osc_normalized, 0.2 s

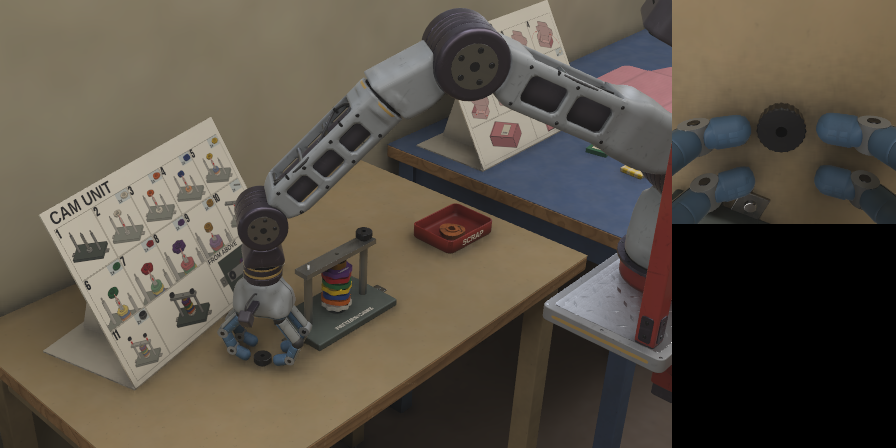R 684 540 783, 0 0 -100, 86 50 0, 37, tips 18 -26 131, 18 27 131, -18 27 130, -18 -27 131. Base. Camera -291 1374 1746, 61 -62 -49, -71 -70 1

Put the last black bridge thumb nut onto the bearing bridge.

[0.001, 0.002, -0.003, 0.000, 0.000, 0.000, 0.41, 0.000, 0.000, 0.000, 0.000, 0.000, 0.000, 0.000, 0.000, 0.000, 0.000, 0.000, 0.000, 0.000, 0.000, 0.000]
